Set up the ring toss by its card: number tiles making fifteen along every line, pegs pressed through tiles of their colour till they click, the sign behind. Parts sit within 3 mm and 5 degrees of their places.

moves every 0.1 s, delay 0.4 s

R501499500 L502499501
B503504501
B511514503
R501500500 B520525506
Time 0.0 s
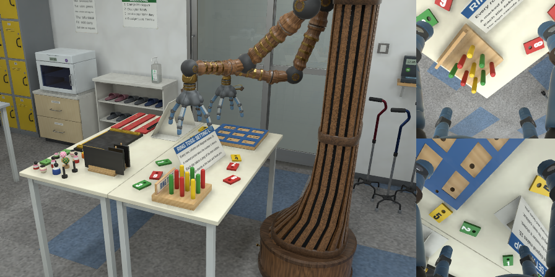C521 R530690850500600500458500409195t500390679i609500679m500609679r391500679e634631851 L480665717500600500542500591195t500610679i610500679m500390679r390500679e555602789

R497501498 L496503497 B523529507
B520524506
B511513503
hold
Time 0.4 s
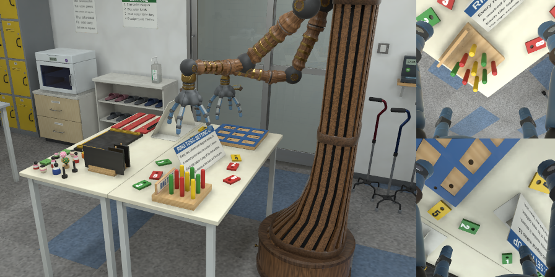C521 R524690846499600500459499409195t500390679i609500679m500609679r391500679e627631848 L476663714499600499541501591195t500610679i610500679m500390679r390500679e549602785

hold
hold
hold
hold
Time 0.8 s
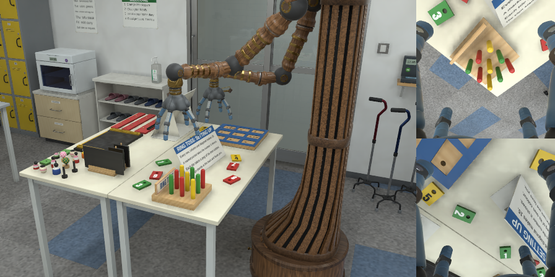C521 R512691839501600501460501408195t500390679i609500679m500609679r391500679e619631843 L465666705501600501540499592195t500610679i610500679m500390679r390500679e541602780

hold
hold
hold
hold
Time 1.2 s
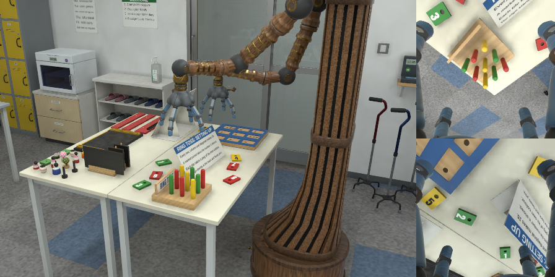C521 R516690841500600500460500409195t500390679i609500679m500609679r391500679e619631844 L469664708500600500541500591195t500610679i610500679m500390679r390500679e541602780

R504498502
L502498501e493492504
Le487483509
Le485478512
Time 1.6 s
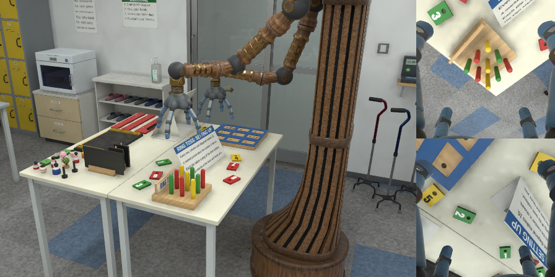C521 R514690840500600500460500408195t500390679i609500679m500609679r391500679e619631844 L467665707500600500540500591195t500610679i610500679m500390679r390500679e541602780

Le485476512
Le485476511
Le485475510
Le485475509
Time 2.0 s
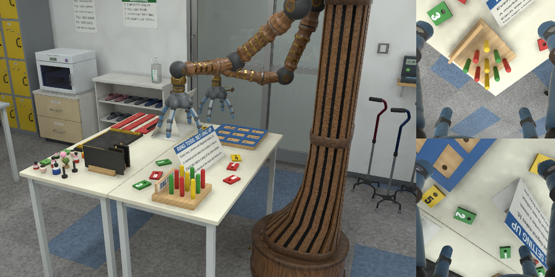C521 R514690840500600500460500409195t500390679i609500679m500609679r391500679e618631844 L467665707500600500541500591195t500610679i610500679m500390679r390500679e537596784

Le485474508
Le485474506
Le485474505
Le485474503
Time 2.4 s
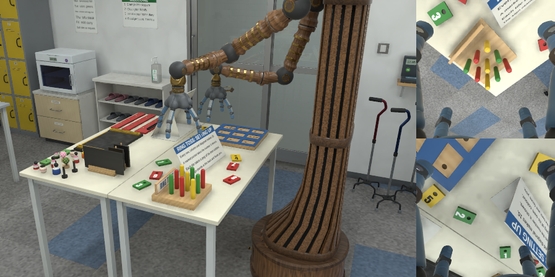C521 R514690840500600500460500408195t500390679i609500679m500609679r391500679e618631844 L467665707500600500541500591195t500610679i610500679m500390679r390500679e531585789

Le486473503
Le486473501
Le486473500
R502497498t500504500i496500500m500496500r504500500 L503496500t500496500i496500500m500504500r504500500e487474499
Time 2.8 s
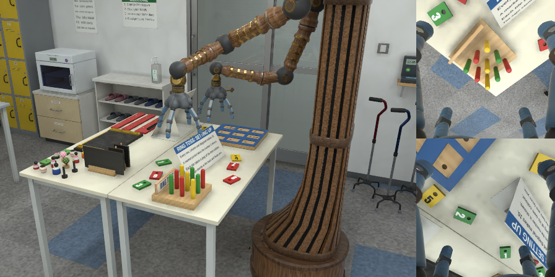C521 R514690840500600500460500409195t500390679i609500679m500609679r391500679e618631844 L467665707500600500541500591195t500610679i610500679m500390679r390500679e526576791

R500490492t500509500i491500500m500491500r509500500 L508490496499498500500t500490500i490500500m500510500r510500500e493483501
R498481482500502501500t500511500i489500500m500489500r511500500 L516481490499496501500t500489500i488500500m500512500r512500500e497489502
R496469467500503501500t500509500i489500500m500489500r511500500 L527469481500494501500t500491500i489500500m500511500r511500500e496487501
R496461453500504500500t500507500i489500500m500489500r511500500 L538460472500491500500t500494500i489500500m500511500r511500500e492484497
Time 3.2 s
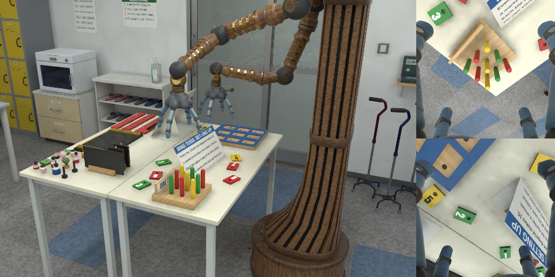C521 R514690840500600500460500409195t500392679i608500679m500608679r392500679e618631844 L467664707500600500540500591195t500608679i608500679m500392679r392500679e518561792

R496457442500505500500t500506500i489500500m500489500r511500500 L546457465500489499500t500495500i489500500m500511500r511500500e488482492
R498458436499505500500t500506500i489500500m500489500r511500500 L550457462500488499500t500494500i489500500m500511500r511500500
R501460435499505499500t500506500i489500500m500489500r511500500 L552456461500487499500t500493500i489500500m500511500r511500500
R504467436499506499500t500507500i489500500m500489500r511500500 L553456461500487499500t500492500i489500500m500511500r511500500e481484475
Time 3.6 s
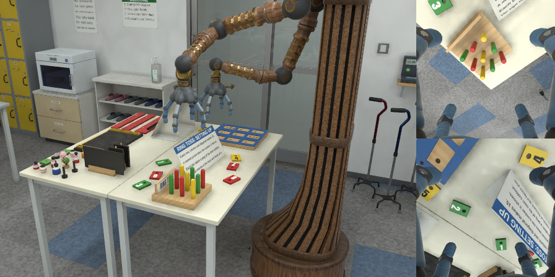C521 R512678826499600500456500410169t500405679i593500679m500593679r407500679e614629841 L478652699499600499532501595169t500595679i593500679m500407679r407500679e516555792

R507479438499506500500t500508500i489500500m500489500r511500500 L553456462501487499500t500492500i489500500m500511500r511500500e478483468
R511490438499505500500t500509500i489500500m500489500r511500500 L553458462500487499500t500491500i488500500m500512500r512500500e478484461
R514496439499505500500t500509500i489500500m500489500r511500500 L553463461500487499500t500491500i488500500m500512500r512500500
R516498439499506500500t500509500i488500500m500488500r512500500 L553471461500487499500t500491500i488500500m500512500r512500500
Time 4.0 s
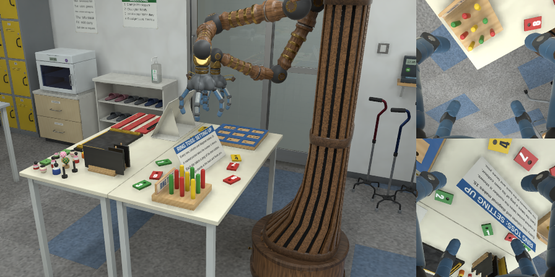C521 R512661798499600500448500415147t500413679i580500679m500580679r420500679e604625833 L500633681498600499514501599146t500587679i579500679m500421679r421500679e509547784

R520499440499506500500t500509500i495500500m500495500r505500500 L553484461500488499500t500491500i488500500m500512500r512500500e483500446
R523499441499505500500t500510500i495500500m500495500r505500500 L553494461500488499500t500490500i488500500m500512500r512500500e486504441
R526500441499505500500t500511500 L553498461500487499500t500488500i489500500m500511500r511500500e489506439
R528500444499505500500t500505499i489500498m500489498r511500498 L553498461500487499500t500488500i494500500m500506500r506500500e493507436
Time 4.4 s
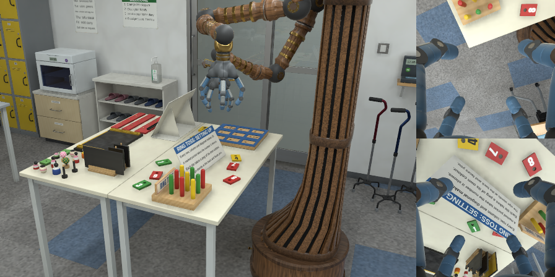C521 R517658770499600500440500420122t500425679i566500679m500566679r434500679e601622823 L522617664498600499494500600120t500575679i565500679m500435679r435500679e499542765

R528499450499505500500t500501500i499500500m500499500r501500500 L553498462500487499500t500488500i496500500m500504500r504500500e498507434
R525499460499504500500t500502500i502500500m500502500r498500500 L553499463500488499500t500498499i497500499m500503499r503500499e503507433
R518499474499502500500 L552499463499488500500t500490497i483500495m500517495r517500495e507506434
R511498486499501500500 L552499463499487500500t500496500i499500500m500501500r501500500e512505433
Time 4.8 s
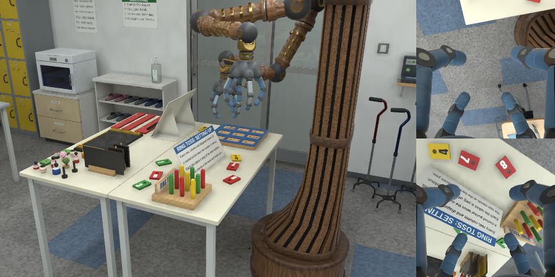C521 R527659744500600501433500425103t500437679i559500679m500559679r441500679e600619812 L544616646499600500475500597093t500561679i552500679m500448679r448500679e494543736

R506499495499501500500 L552499463499487499500e517504434
L552499462499488499500t500500501e522504436
L552499462499488500500t500498501e526502437
R501499501 L553499462499487500500t500498500e530503440
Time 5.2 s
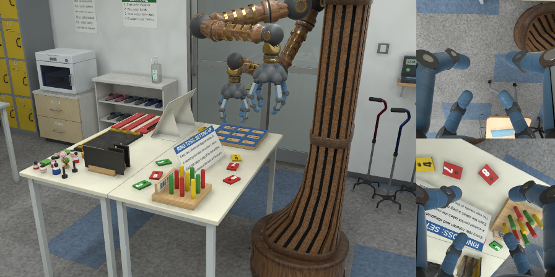C521 R534659731500600501430500428103t500438679i561500679m500561679r439500679e601618806 L564616631499600500459500591075t500552677i542500677m500458677r458500677e495545713

L553499462499487499500t500499500m500499500r499500500e533502444
L552499462499488499500e535499448
L551499463499488500500e539499450
L550499464499488500500e540500455
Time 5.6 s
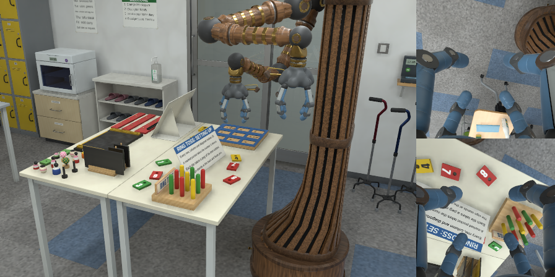C521 R535659730500600500430500429103t500439679i561500679m500561679r439500679e602618806 L589616612499600500441499580079t500550679i549500679m500451679r451500679e509546676

L546499467499489499500e536498463
L538499473498491499500
L525499482498494500500
L514499490499497500500
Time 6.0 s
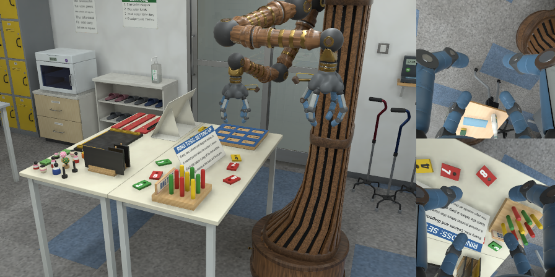C521 R535659730500600500430500429103t500439679i561500679m500561679r439500679e602618806 L611616595500600501426499568080t500549679i549500679m500450679r450500679e526545652

L505499496
L501499500
hold
hold
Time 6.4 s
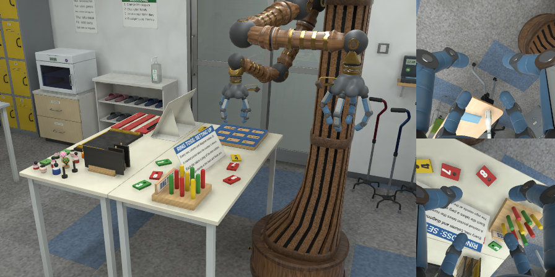C521 R535658730500600500430500429103t500439679i561500679m500561679r439500679e602618806 L623616586500600500420500560080t500549679i549500679m500450679r450500679e537544642

hold
hold
R503499500 L503499501
R503498500 L503499501
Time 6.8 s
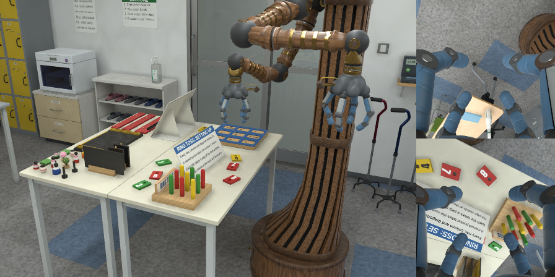C521 R535659730500600500430500429103t500439679i561500679m500561679r439500679e601618806 L623616585500600500420500560080t500549679i549500679m500450679r450500679e537545642

hold
hold
hold
R502501501 L502501500
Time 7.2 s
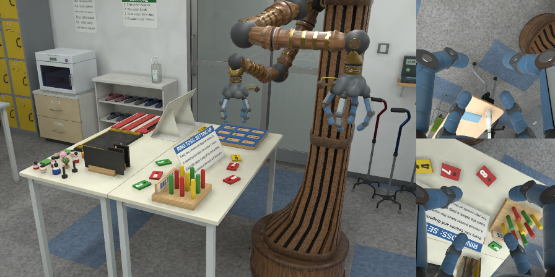C521 R535658730500600500430500429103t500439679i561500679m500561679r439500679e602618806 L624616585500600500420500560080t500549679i549500679m500450679r450500679e537545642

R502504501e499503498 L502504500e500504500
R502508501e498508497 L502508501e500508500
R501512501e498512497 L502512501e500513500
R501515500e498514497 L501515501e500518500
R501519500e498517498 L501519501e500521500
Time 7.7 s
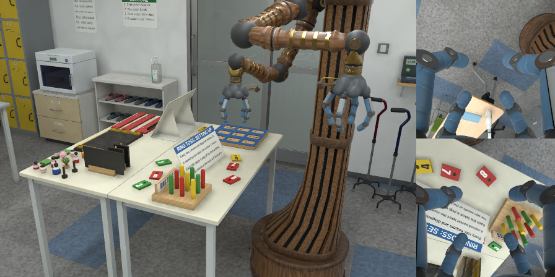C521 R535659730500600500430500429103t500439679i561500679m500561679r439500679e602619806 L624617585500600500420500560080t500549679i549500679m500450679r450500679e537545642

R502523501e499519498 L502523501e500523500
R502525501e499520499 L502525501e501524500
R502523500e499519498 L502523500e501524500
R501519501e498518498 L502520500e500522500
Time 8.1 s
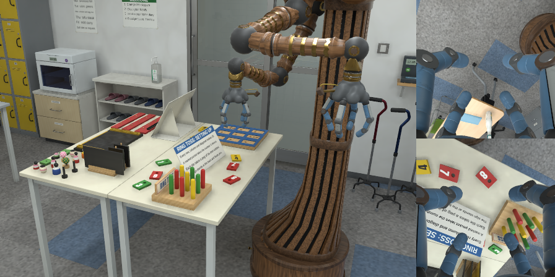C521 R535667730500600500430500429103t500439679i561500679m500561679r439500679e602626806 L624624585500600500420500560080t500549679i549500679m500450679r450500679e537552642

R501518501e498518498 L502519501e500521500
R501519501e498519498 L502519501e500521500
R501520501e498519498 L501520501e500522500
R501519500e498519498 L501519501e500521500
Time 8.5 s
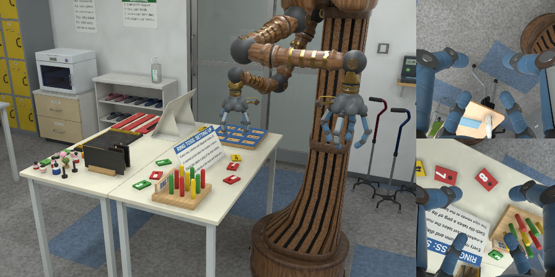C521 R536677730500600500430500429103t500439679i561500679m500561679r439500679e602635806 L624635585500600500420500560080t500549679i549500679m500450679r450500679e537562642

R502519500e498519497 L502520501e500521500
R502520501e499519498 L502521501e500522500
R501520501e499519498 L502520501e500522500
R501520501e498519498 L501520500e500522500
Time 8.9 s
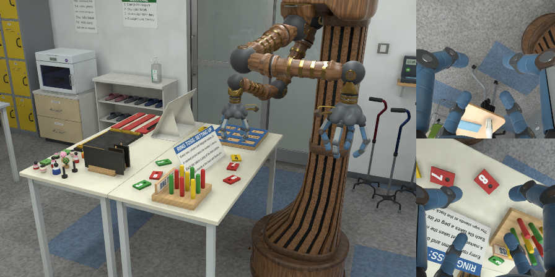C521 R535686730500600500430500429103t500439679i561500679m500561679r439500679e602644806 L624644585500600500420500560080t500549679i549500679m500450679r450500679e537571642

R502519500e498519498 L501519500e500522500
R502520500e498519498 L502520501e500522500
R501519501e498519498 L502520501e500521500
R501520501e498519498 L502520501e500521500
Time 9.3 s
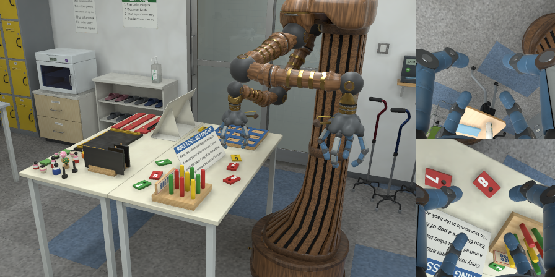C521 R535695730500600500430500429103t500439679i561500679m500561679r439500679e602653806 L624653585500600500420500560080t500549679i549500679m500450679r450500679e537581642

R501520500e499519498 L501520501e500522500
R501521501e499519498 L501521501e500523500
R501520501e499519498 L502520500e500522500
R502519501e498519498 L502519500e500521500
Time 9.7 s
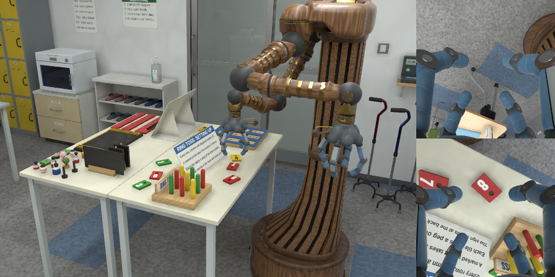C521 R535705730500600500430500429103t500439679i561500679m500561679r439500679e602663806 L624662585500600500420500560080t500549679i549500679m500450679r450500679e537590642

R502518500e498519498 L502519501e500521500
R501519500e498519498 L501519501e500521500
R501521500e498519498 L501520501e500522500
R501521501e499519498 L501521500e500522500
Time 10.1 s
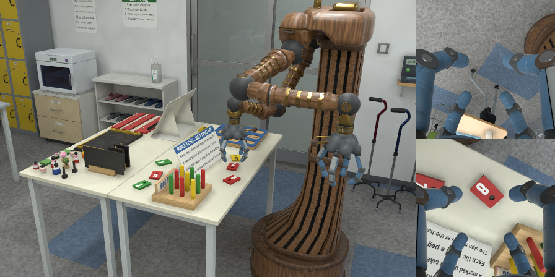C521 R536714730500600500430500429103t500439679i561500679m500561679r439500679e602672806 L624671585500600500420500560080t500549679i549500679m500450679r450500679e537599642

R501519501e499519498 L501520500e500522500
R501518500e498519498 L502519501e500521500
R501517500e498519498 L502517501e500520500
R501513501e497518498 L501513501e500518500
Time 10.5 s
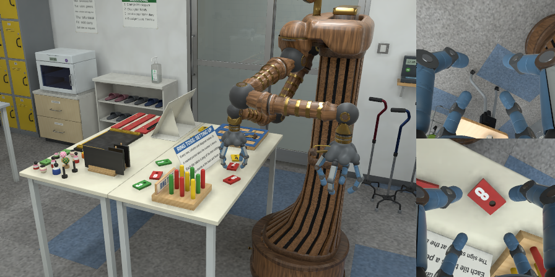C521 R535723730500600500430500429103t500439679i561500679m500561679r439500679e602681806 L624681585500600500420500560080t500549679i549500679m500450679r450500679e537608642

R502509501e498512498 L501509500e500512500
R502505501e498505498 L502505500e500507500
hold
hold
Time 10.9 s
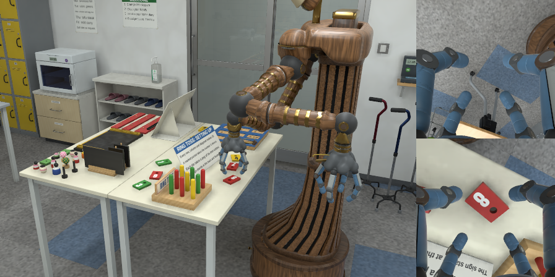C521 R535731730500600500430500429103t500439679i561500679m500561679r439500679e602690806 L624688585500600500420500560080t500549679i549500679m500450679r450500679e537617642

L501500501
hold
hold
R499512499
R497523499
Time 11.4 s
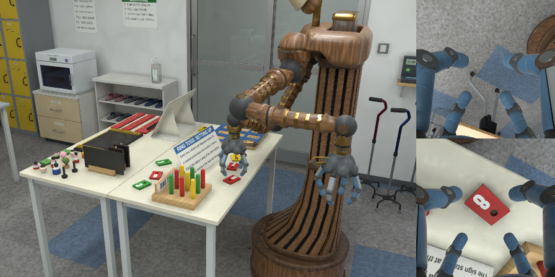C521 R536732730500600500430500429103t500439679i561500679m500561679r439500679e602692806 L624690585500600500420500560080t500549679i549500679m500450679r450500679e537618642

R498523499
R499517499
R500512500
R501508501
R501505501
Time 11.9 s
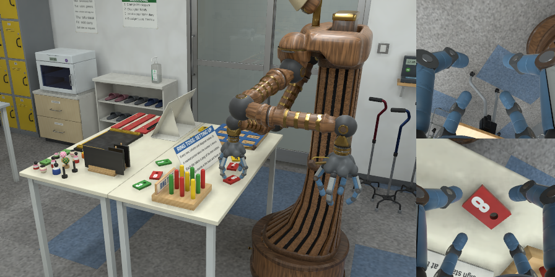C521 R535737730500600500430500429103t500439679i561500679m500561679r439500679e602692806 L624690585500600500420500560080t500549679i549500679m500450679r450500679e537618642

R501503500
hold
hold
R501502501
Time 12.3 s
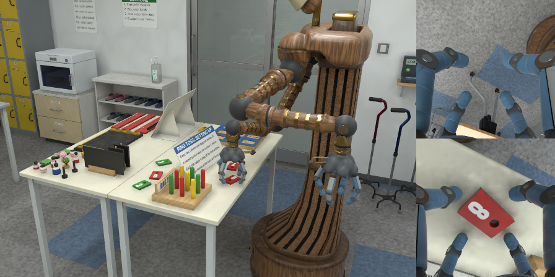C521 R534744729500600500430500429103t500439679i561500679m500561679r439500679e603692806 L624690585500600500420500560080t500549679i549500679m500450679r450500679e537618642

R501504501
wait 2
R501502501t500505500i495501500m500495500r505501500
R502500501
Rt500505500
Rt500505500i495500500m500495500r505500500
R501500501t500505500m500495500
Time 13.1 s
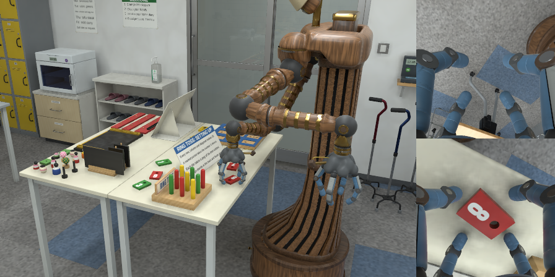C521 R534744729500600500430500429103t500439679i561499679m500561679r439499679e603692806 L624690585500600500420500560080t500549679i549500679m500450679r450500679e537618642

Rt500505500i496500500m500495500r504500500
Rt500505500i496500500m500495500r504500500
Rt500505500i496500500m500495500r504500500
Rt500505500i496500500m500495500r504500500
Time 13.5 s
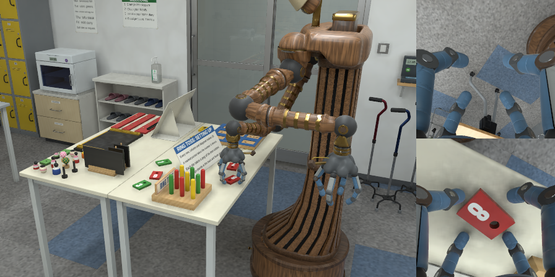C521 R534744729500600500430500429090t500446679i555500679m500555679r445500679e603692806 L624690585500600500420500560080t500549679i549500679m500450679r450500679e537618642

Rt500501500i496500500m500501500r504500500
Ri496500501m500501500r504500501
Ri496500501r504500501
Ri495500500r505500500
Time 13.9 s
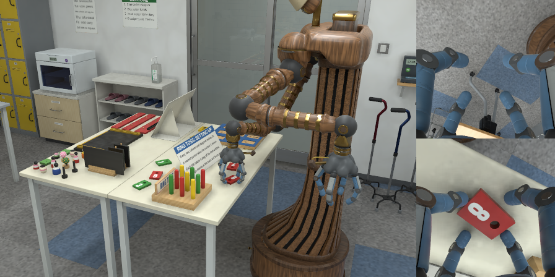C521 R534744729500600500430500429080t500450679i551500679m500550679r449500679e603692806 L624690585500600500420500560080t500549679i549500679m500450679r450500679e537618642

Ri494500500r506500500
Ri494500500r506500500
Ri495500500r505500500
Ri494500500r506500500
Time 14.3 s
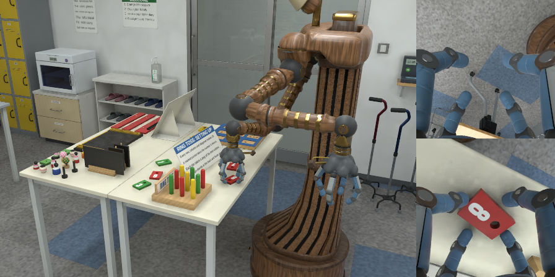C521 R534744729500600500430500429081t500451679i547500679m500551679r454500679e603692806 L624690585500600500420500560080t500549679i549500679m500450679r450500679e537618642

Ri494500500r506500500
Ri494500500r506500500
Ri498500500r506500500
Rt500503499i496500498m500496499r504500498
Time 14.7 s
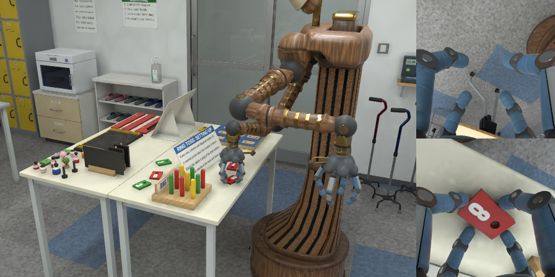C521 R534744729500600500430500429081t500451679i540500679m500551679r460500679e603692806 L624690585500600500420500560080t500549679i549500679m500450679r450500679e537618642

R501499501t500507498i491500496m500491498r508500496
R498493505500501500500t500509497i487500494m500487496r511500494
R493484512500502500500i487500495r512500495
R485471522500504500500
R480464528500506500500t500508498m500489497
